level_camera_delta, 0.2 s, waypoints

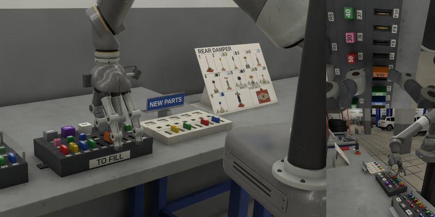R -125 375 1022, 2 100 -3, 62 -4 -78, 21, tips 0 -24 174, 30 94 176, 0 21 177, -30 95 177. Camera 1317, 1 29 96, 100 -4 0

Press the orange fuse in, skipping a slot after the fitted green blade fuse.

R500504500500500500485t500533483i500500500m500449468r500500500
